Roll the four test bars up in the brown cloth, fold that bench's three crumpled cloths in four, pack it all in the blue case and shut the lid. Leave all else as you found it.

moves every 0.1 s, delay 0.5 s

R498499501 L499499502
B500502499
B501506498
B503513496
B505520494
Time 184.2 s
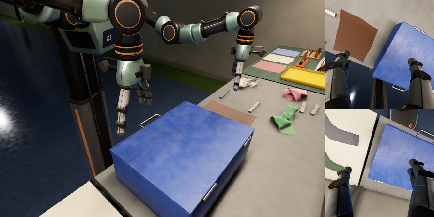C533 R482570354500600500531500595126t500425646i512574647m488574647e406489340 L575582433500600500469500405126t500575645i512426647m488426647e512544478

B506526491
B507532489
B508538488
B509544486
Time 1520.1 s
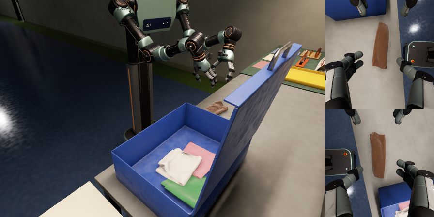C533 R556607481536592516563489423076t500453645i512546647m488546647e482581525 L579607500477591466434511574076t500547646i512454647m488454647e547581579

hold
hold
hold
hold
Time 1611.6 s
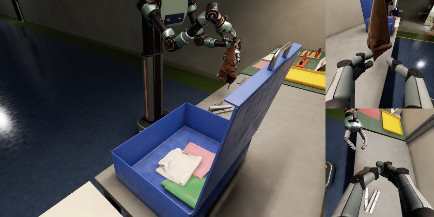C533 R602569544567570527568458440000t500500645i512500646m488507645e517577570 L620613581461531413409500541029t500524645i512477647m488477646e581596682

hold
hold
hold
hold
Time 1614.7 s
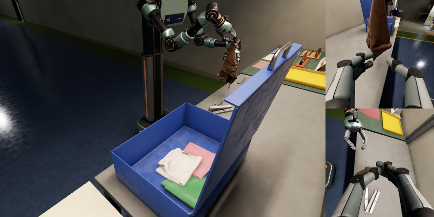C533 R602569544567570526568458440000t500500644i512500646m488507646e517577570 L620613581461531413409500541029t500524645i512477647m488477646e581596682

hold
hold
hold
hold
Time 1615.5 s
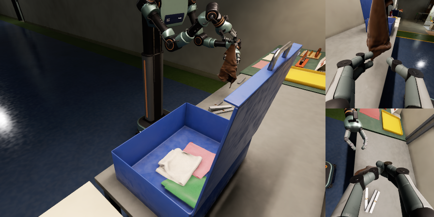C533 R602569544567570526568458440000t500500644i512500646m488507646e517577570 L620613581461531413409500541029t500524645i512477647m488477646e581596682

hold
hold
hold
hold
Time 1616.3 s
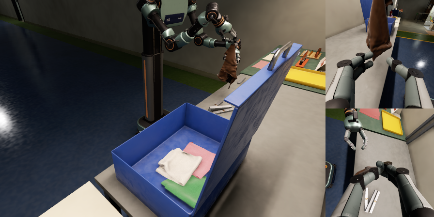C533 R602569544567570527568458440000t500500644i512500646m488507646e517577570 L620613581461531413409500541029t500524645i512477647m488477646e581596682

hold
hold
hold
hold
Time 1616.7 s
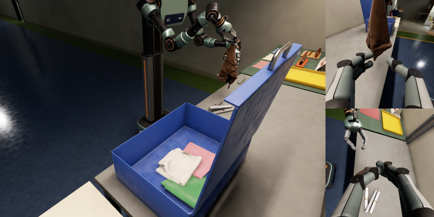C533 R602569544567570527568458440000t500500644i512500646m488507646e517577570 L620613581461531413409500541029t500524645i512477647m488477646e581596682

hold
hold
R499495500e500496500 L499495501e501496499
R499488500e500489500 L499488501e501489499
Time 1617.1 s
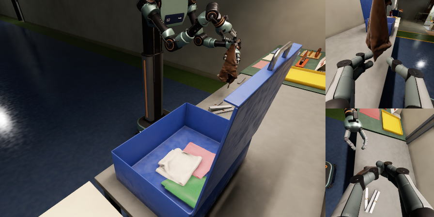C533 R602569544567570527568458440000t500500644i512500646m488507646e517577570 L620613581461531413409500541029t500524645i512477647m488477646e581596682

R499480501e500481500 L499480501e501481499
R498474501e501476499 L498474501e501477499
R498471501e502475498 L498471501e501476499
R499474501e501476499 L499475501e501477498
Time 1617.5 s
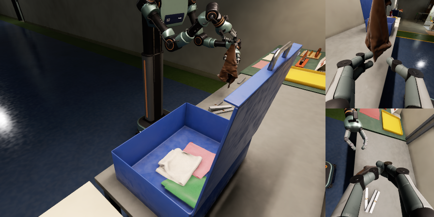C533 R602569544567570527568458440000t500500644i512500646m488507646e517577570 L620613581461531413409500541029t500524645i512477647m488477646e581596682

R499477501e501478500 L500478500e502477498
R499478501e500478500 L500478500e501478498
R499479500e500479500 L499479500e501479498
R499479500e500479500 L498479501e501479499
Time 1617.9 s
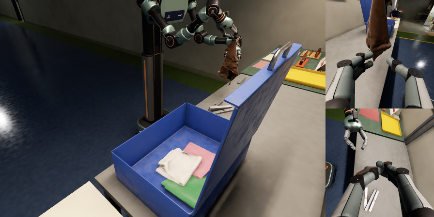C533 R602560544567570526568458440000t500500644i512500646m488507646e517568569 L620604581461531413409500541029t500524645i512477647m488477646e581587682

R499480501e499479500 L498480501e501478499
R498486501e498483502 L499486501e501479498
hold
hold
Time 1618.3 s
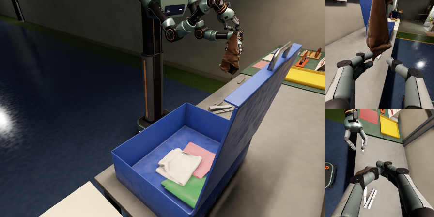C533 R602550544567570526568458440000t500500644i512500646m488507646e517559569 L620595581461531413409500541029t500524645i512477647m488477646e581578682

L499499500
hold
R499498501
hold
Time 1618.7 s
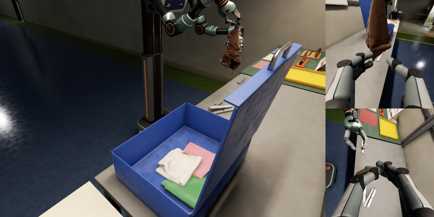C533 R602544544567570526568458440000t500500644i512500646m488507646e516552570 L620588581461531413409500541029t500524645i512477647m488477646e581571682

hold
R498495501500500499500 L498499499499499501500
R497489501499500497500 L498500496497499501500
R496484501499499496500 L497501494496499501500
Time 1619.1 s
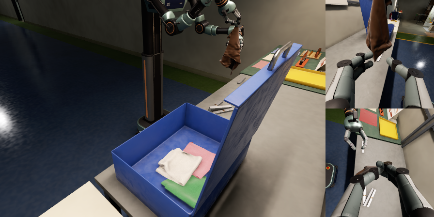C533 R602544544567570527568458440000t500500644i512500646m488507646e516553570 L620588581461531413409500541029t500524645i512477647m488477646e581571682

R496483501499499496500 L497500493496499502500
R496483501499499496500m500481491 L497500494496499502500
R496483502500499496500 L497500494496499502500
R496483502500499497500 L497501494496498501500
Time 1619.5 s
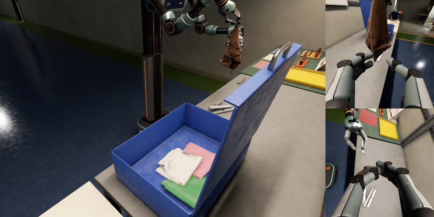C533 R602543544567569526567458440000t500500644i512500646m488507646e516553570 L620588580462530413408500540029t500524645i512477647m488477646e580571682

R496483501499499497500 L497500494496498501500
R496483501499498496500 L497501494496499502500
R496484501500498496500 L497500494496499502500
R496483502500499496500 L497501493495499502500
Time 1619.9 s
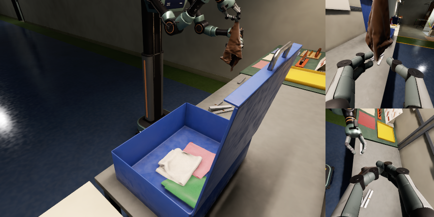C533 R601536544571566526566453441000t500500645i512500646m488507646e516552568 L619589577462524411408500539029t500524645i512477647m488477646e579571680

R496484502499499497500 L497501494495498501500
R496484501499499497500 L497500494496498501500
R496483501499499496500 L497500494496499502500
R496483502499499496500 L498501494496499502500
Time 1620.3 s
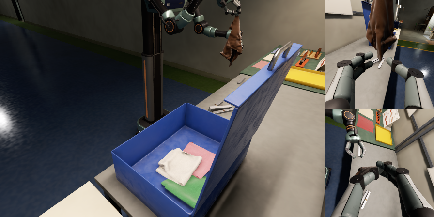C533 R600530545573562527564449443000t500500645i512500646m488507646e515550565 L618590574463517409407500537029t500524645i512477647m488477646e578571678

R496483502499499496500 L498501494496499502500
R497487501 L498500496497499501500
R498494501 L498499498
hold
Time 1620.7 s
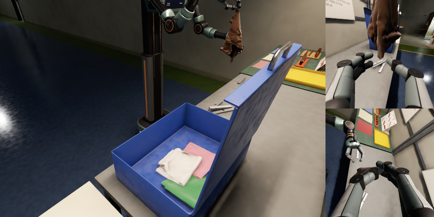C533 R599523545576559528563446444000t500500645i512500646m488507646e515548563 L617590571465511407406500535029t500524645i512477647m488477646e577571676

hold
hold
hold
hold
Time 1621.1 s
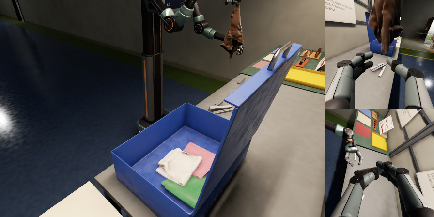C533 R598517545578556528561442445000t500500645i512500646m488507646e515547561 L617591569466505406406500534029t500524645i512477647m488477646e577571675

hold
hold
hold
hold
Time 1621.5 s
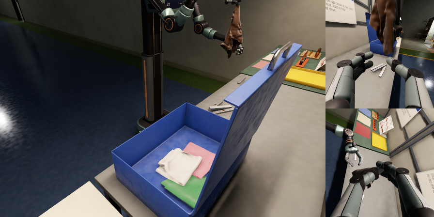C533 R598517545578556528561442445000t500500645i512500646m488507646e515547561 L617591569466505406406500534029t500524645i512477647m488477646e577571675

hold
hold
hold
hold
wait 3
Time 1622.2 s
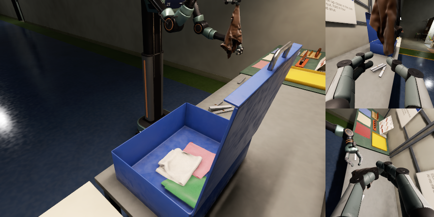C533 R598518545578556528561442445000t500500645i512500646m488507646e515547561 L617591569466505406406500534029t500524645i512477647m488477646e577571675

hold
hold
hold
hold
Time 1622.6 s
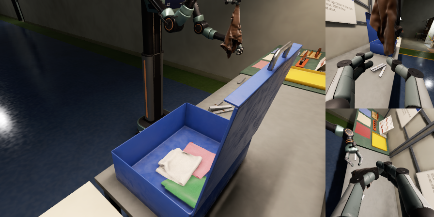C533 R598518545578556528561442445000t500500645i512500646m488507646e515547561 L617591569466505406406500534029t500524645i512477647m488477646e577571675

hold
hold
hold
hold
hold
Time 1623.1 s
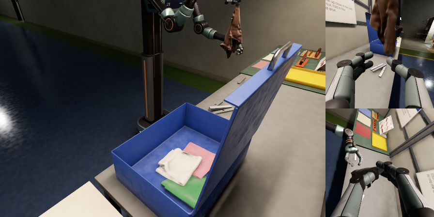C533 R598518545578556528561442445000t500500644i512500646m488507646e515547561 L617591569466505406406500534029t500524645i512477647m488477646e577571675

hold
hold
hold
hold
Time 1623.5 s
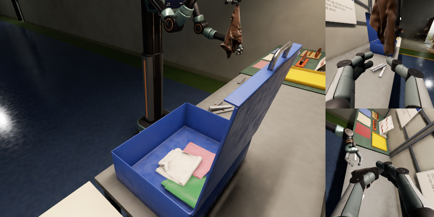C533 R598518545578556528561442445000t500500645i512500646m488507646e515547561 L617591569466505406406500534029t500524645i512477647m488477646e577571675

hold
hold
hold
hold
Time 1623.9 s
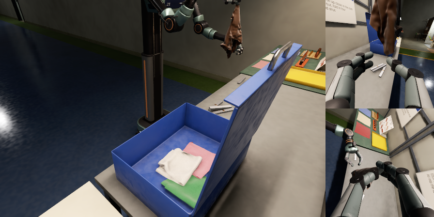C533 R598518545578556528561442445000t500501644i512500646m488507646e515547561 L617591569466505406406500534029t500524645i512477647m488477646e577571675

hold
hold
hold
hold
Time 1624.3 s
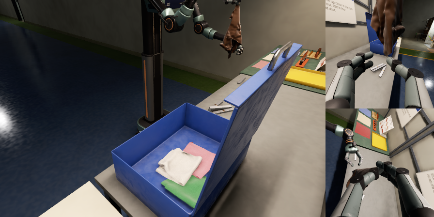C533 R598518545578556528561442445000t500501644i512500646m488507646e515547561 L617591569466505406406500534029t500524645i512477647m488477646e577571675

hold
hold
hold
hold
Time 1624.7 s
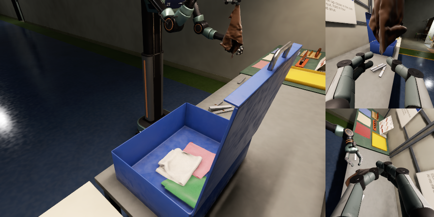C533 R598518545578556528561442445000t500501644i512500646m488507646e515547561 L617591569466505406406500534029t500524645i512477647m488477646e577571675

hold
hold
hold
hold
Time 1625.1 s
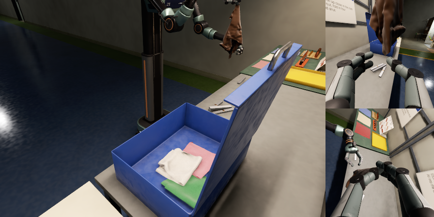C533 R598518545578556528561442445000t500501644i512500646m488507646e515547561 L617591569466505406406500534029t500524645i512477647m488477646e577571675

hold
hold
hold
hold
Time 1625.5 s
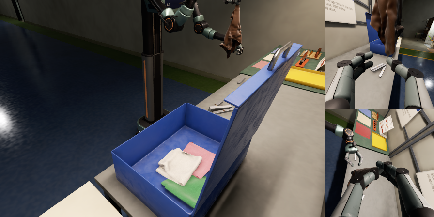C533 R598518545578556528561442445000t500501644i512500646m488507646e515547561 L617591569466505406406500534029t500524645i512477647m488477646e577571675

hold
hold
hold
hold
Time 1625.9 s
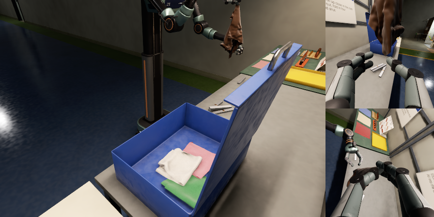C533 R598518545578556528561442445000t500501644i512500646m488507646e515547561 L617591569466505406406500534029t500524645i512477647m488477646e577571675

hold
hold
hold
hold
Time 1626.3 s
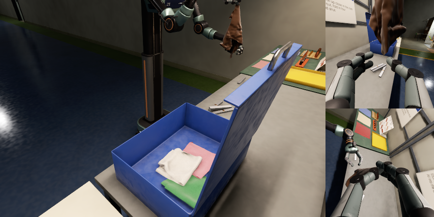C533 R598518545578556528561442445000t500501644i512500646m488507646e515547561 L617591569466505406406500534029t500524645i512477647m488477646e577571675

hold
hold
hold
hold
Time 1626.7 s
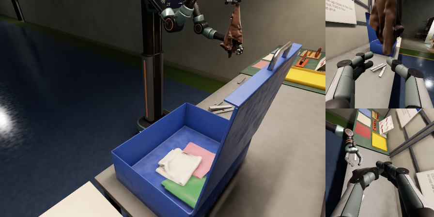C533 R598518545578556528561442445000t500501644i512500646m488507646e515547561 L617591569466505406406500534029t500524645i512477647m488477646e577571675

hold
hold
hold
hold
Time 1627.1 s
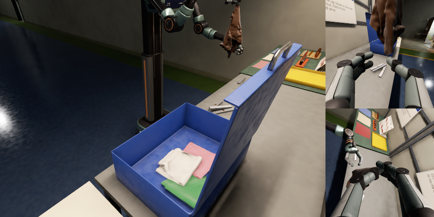C533 R598518545578556528561442445000t500501644i512500646m488507646e515547561 L617591569466505406406500534029t500524645i512477647m488477646e577571675

hold
hold
hold
hold
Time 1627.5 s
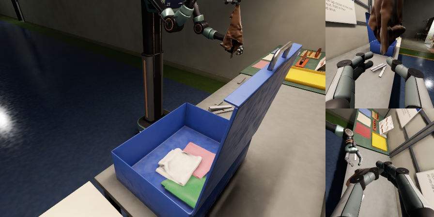C533 R598518545578556528561442445000t500501644i512500646m488507646e515547561 L617591569466505406406500534029t500524645i512477647m488477646e577571675

hold
hold
hold
hold
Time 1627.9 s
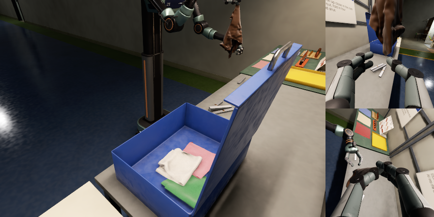C533 R598518545578556528561442445000t500501644i512500646m488507646e515547561 L617591569466505406406500534029t500524645i512477647m488477646e577571675

hold
hold
hold
hold
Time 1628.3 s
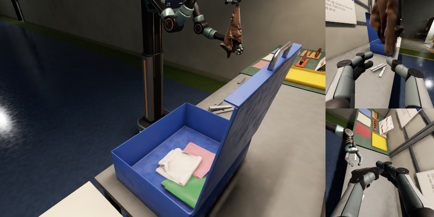C533 R598518545578556528561442445000t500501644i512500646m488507646e515547561 L617591569466505406406500534029t500524645i512477647m488477646e577571675

hold
hold
hold
hold
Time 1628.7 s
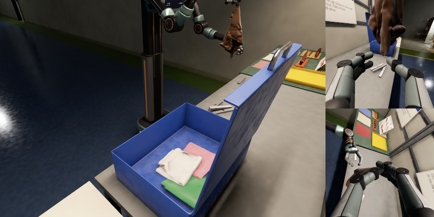C533 R598518545578556528561442445000t500501644i512500646m488507646e515547561 L617591569466505406406500534029t500524645i512477647m488477646e577571675

hold
hold
hold
hold
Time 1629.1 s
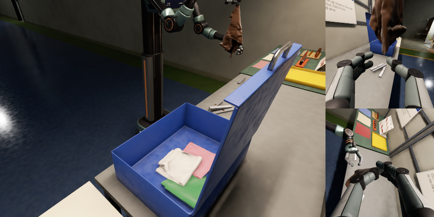C533 R598518545578556528561442445000t500501644i512500646m488507646e515547561 L617591569466505406406500534029t500524645i512477647m488477646e577571675

hold
hold
hold
hold
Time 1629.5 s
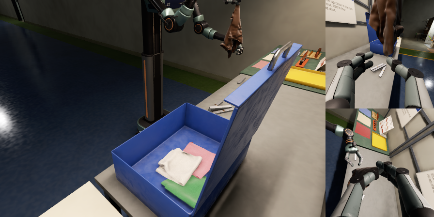C533 R598518545578556528561442445000t500501644i512500646m488507646e515547561 L617591569466505406406500534029t500524645i512477647m488477646e577571675

hold
hold
hold
hold
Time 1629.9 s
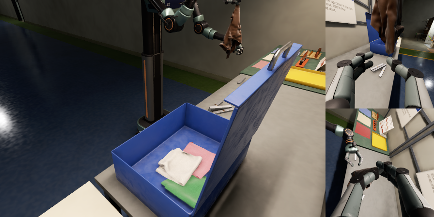C533 R598518545578556528561442445000t500501644i512500646m488507646e515547561 L617591569466505406406500534029t500524645i512477647m488477646e577571675

hold
hold
hold
hold
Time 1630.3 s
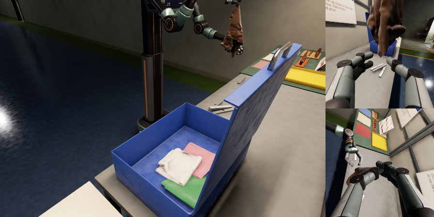C533 R598518545578556528561442445000t500501644i512500646m488507646e515547561 L617591569466505406406500534029t500524645i512477647m488477646e577571675

hold
hold
hold
hold
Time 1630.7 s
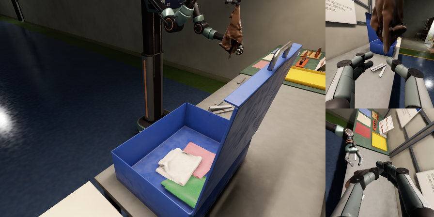C533 R598518545578556528561442445000t500501644i512500646m488507646e515547561 L617591569466505406406500534029t500524645i512477647m488477646e577571675

hold
hold
hold
hold
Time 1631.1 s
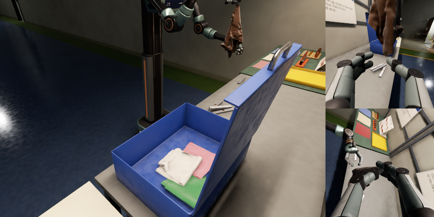C533 R598518545578556528561442445000t500501644i512500646m488507646e515547561 L617591569466505406406500534029t500524645i512477647m488477646e577571675

hold
hold
L494499497t500506500i500494499m500494500
L490499493t500509500i500491499m500491500
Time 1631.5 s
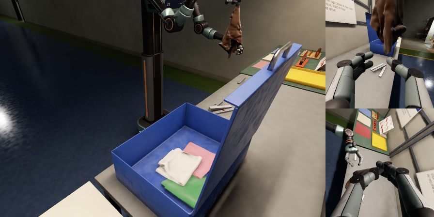C533 R598518545578556528561442445000t500501644i512500646m488507646e515547561 L617591569466505406406500534029t500524645i512477647m488477646e577571675

L487499490
L488499490i500495500m500495500
L488499490
L489499491
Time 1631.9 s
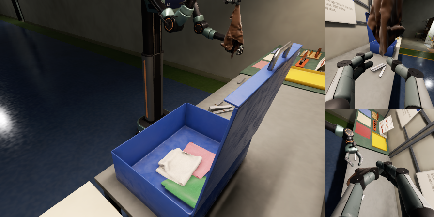C533 R598518545578556528561442445000t500501644i512500646m488507646e515547561 L616591568466505406406500534031t500525645i512476647m488477646e577571674

L490499491
L490500490
L492500489
L494499489
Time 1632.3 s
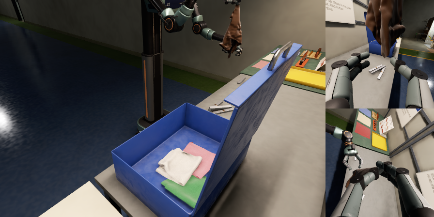C533 R598518545578556528561442445000t500501644i512500646m488507646e515547561 L611591564466505406406500534047t500533645i512469646m488469646e574571671

L495499489
L495500489
L494499489
L494499490
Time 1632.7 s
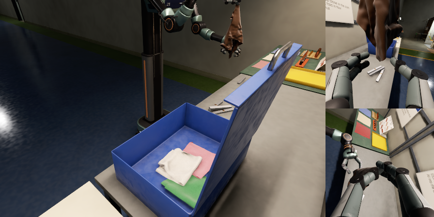C533 R598518545578556528561442445000t500501644i512500646m488507646e515547561 L608591559466505406406500534047t500533645i512469646m488469646e571570668

L496499494
hold
hold
hold
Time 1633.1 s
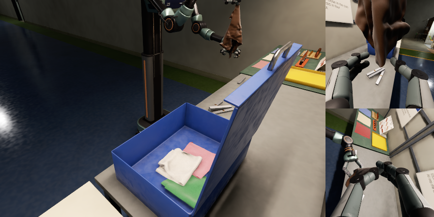C533 R598518545578556528561442445000t500501644i512500646m488507646e515547561 L606591554466505406406500534047t500533645i512469646m488468646e571569664

hold
hold
L500499502
hold
